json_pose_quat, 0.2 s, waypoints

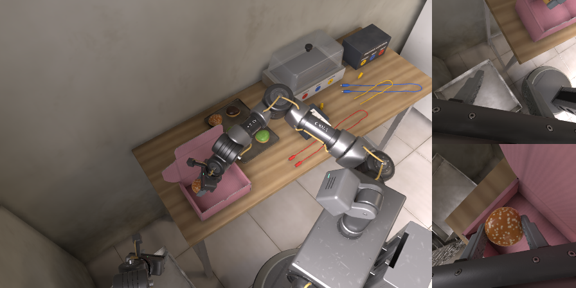R 569 41 120, 34 25 -91, 59 -81 0, 56. L 512 348 201, 27 -46 -85, -87 -50 0, 68. Base. Camera 102 456 1362, 36 -41 -84, -80 -59 -6
{"right": {"position": [0.569, 0.041, 0.120], "rotation": [0.065, -0.928, -0.304, -0.205], "gripper": 0.056}, "left": {"position": [0.512, 0.348, 0.201], "rotation": [0.137, 0.831, -0.483, 0.239], "gripper": 0.068}, "base": [0.000, 0.000, 0.000]}

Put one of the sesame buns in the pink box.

{"right": {"position": [0.569, 0.040, 0.121], "rotation": [0.066, -0.928, -0.304, -0.207]}}
